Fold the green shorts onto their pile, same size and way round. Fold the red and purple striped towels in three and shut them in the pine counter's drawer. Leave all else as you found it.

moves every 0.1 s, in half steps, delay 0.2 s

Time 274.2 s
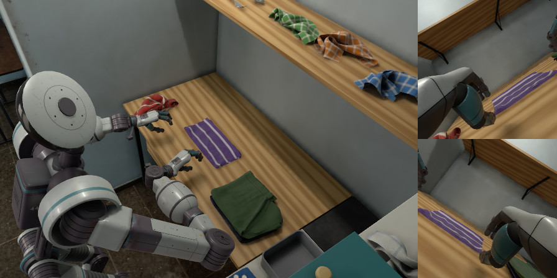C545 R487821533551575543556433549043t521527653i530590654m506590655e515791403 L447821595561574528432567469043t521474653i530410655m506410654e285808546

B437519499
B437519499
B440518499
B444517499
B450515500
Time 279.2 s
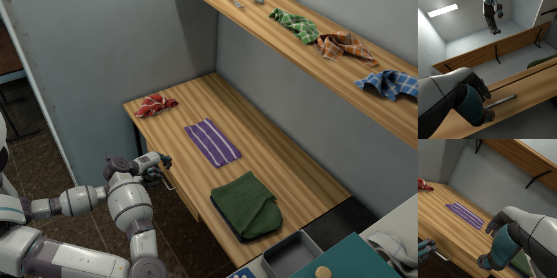C545 R453794497526594523571465562061t521517653i530599654m506599655e465759360 L444863536590533528471594481030t521467653i530417654m506417655e287850473

L511504502500500500500
L511504502
L511504502
L511504502
L511504502
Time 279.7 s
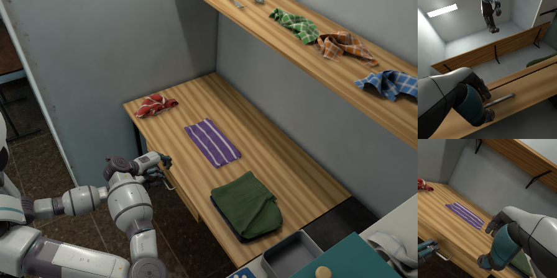C545 R453794497526594523571465562061t521517653i530599654m506599655e465759360 L447864536590533528472594482030t521467653i530417654m506417655e289850474

L510504500
L508504501
L508502501
hold
hold
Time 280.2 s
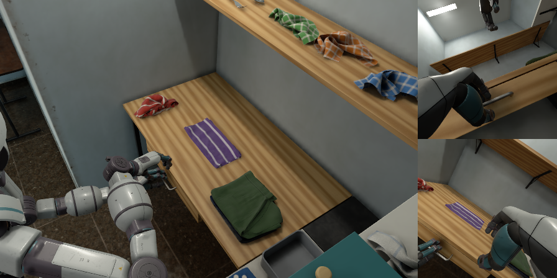C545 R453794497526594523571465562061t521517653i530599654m506599655e465759360 L450865537590533528472594482030t521467653i530417654m506417655e292850475

hold
Lt500496500i500502501m500504500
Lt500494500i500504501m500506500
Li500505500
Lt500494499i500505499m500503499
Lt500499500m500502500
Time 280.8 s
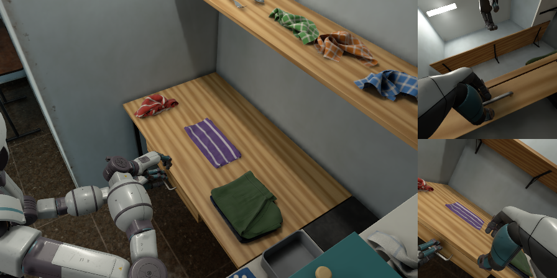C545 R453794497526594523571465562061t521517653i530599654m506599655e465759360 L450865537590533528471594482024t521464653i530419655m506420655e293850475

Lt500497500i500505500m500505500
Lt500497500
Lt500495499i500502499m500502499
Lt501485496i500509497m500505498
Lt500499500i500501500m500501500
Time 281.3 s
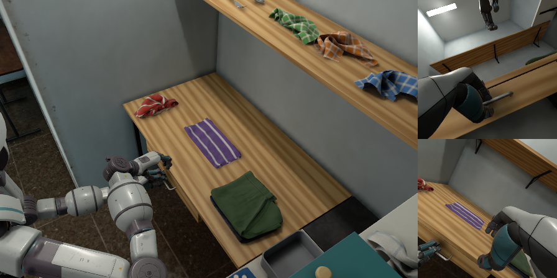C545 R453794497526594523571465562061t521517653i530599654m506599655e465759360 L450865537590533528471594482012t522459653i530426655m506426655e293850475

Lt500496499i500503500m500502500
Lt501486495i499510496m500504498
Lt503475489i499517493m501508496
hold
R500500500 Lt503476490i500517493m500506498
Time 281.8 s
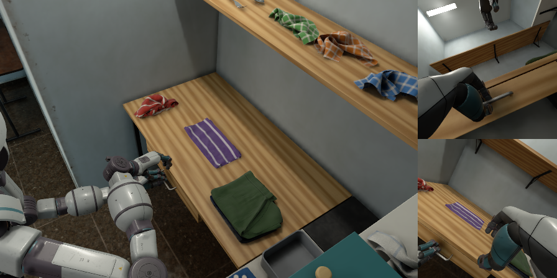C545 R453794497526594523571465562061t521517653i530599654m506599655e465759360 L450866537590533528471594481001t522452652i530429654m506431653e293850475

Lt503478491
hold
Lt503478491i499517494
L498494497
hold
Lt503477491i499518493m501504499
hold
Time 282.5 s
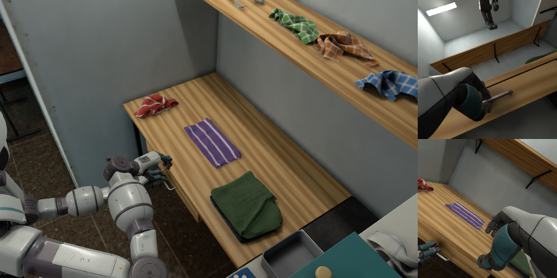C545 R454794497526594523571465562061t521517653i530599654m506599655e465759360 L451866537590533528471594481000t522449651i530430654m506436651e294850475

hold
L495494496
L491494494
L489494491
L483494487
L475494483
L469494478
L462494475
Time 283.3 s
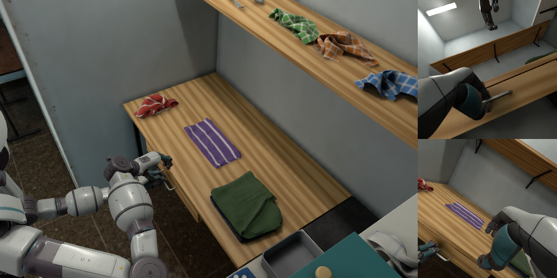C545 R454794497526594523571466562061t521517653i530599654m506599655e465759360 L450866537590533528471594481000t522449651i529430655m507436652e293850475

L460494472
L461494474t503476490i500520492m500505498
L461494474
L461496474
L460496472
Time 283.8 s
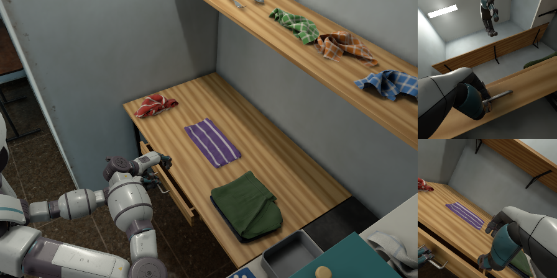C545 R453794497526594523571465562061t521517653i530599654m506599655e465759360 L442866531590533528471594481000t522449652i530432654m507438652e285850470

L457496472
L457496472
L460496472
L460496472
L460496472501502502500t502475489m500503498
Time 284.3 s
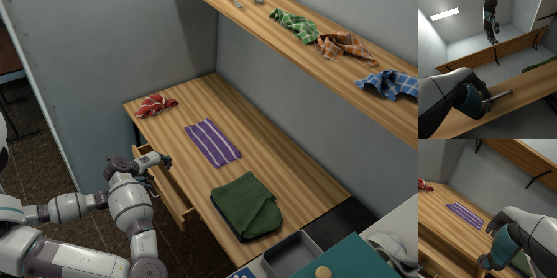C545 R453794497526594523571465562061t521517653i530599654m506599655e465759360 L432866525590533528472594481000t523448652i532433654m506439651e274849463

L457496472
L457496472
L458496473
L458496473
L458498473
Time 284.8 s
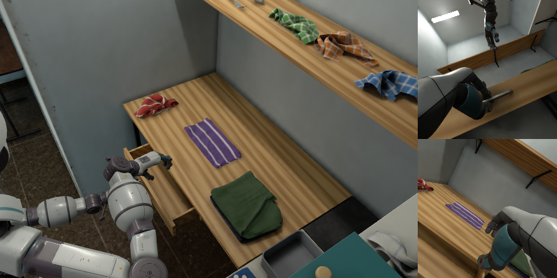C545 R453794497526594523571465562061t521517653i530599654m506599655e465759360 L421866518590534528471594481000t523448652i532433654m506440651e264847458

L458498473
L458498473
L458498473
L458498473
L461498477
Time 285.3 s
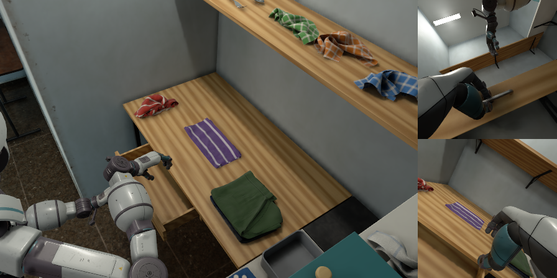C545 R453794497526594523571465562061t521517653i530599654m506599655e465759360 L411866511590533528471594481000t523448652i532433654m506440651e254844452

L467498479
L474498484
L479498488
L484496492
hold
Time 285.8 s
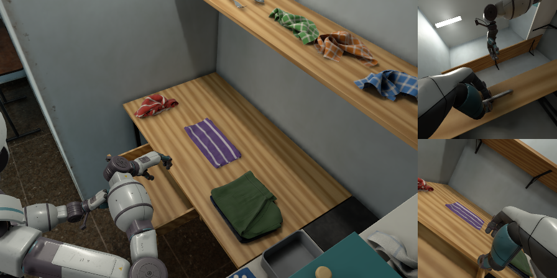C545 R453794497526594523571465562061t521517653i530599654m506599655e465759360 L402866506590533528471594481000t523448652i533433654m506440651e246840447

hold
hold
L494498499
L492498496
L488496494
L488496494
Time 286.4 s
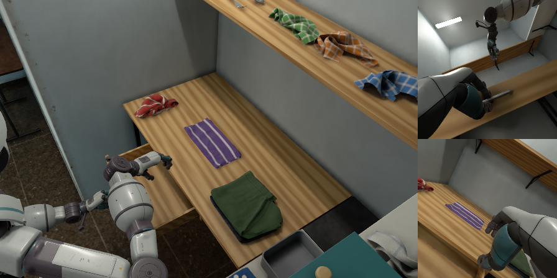C545 R454794497526594523571465562061t521517653i530599654m506599655e465759360 L400866504590533528471594481000t523448652i533434654m506440651e245840446

L488498494
L488498494
L485498493
L485498493
L488498494
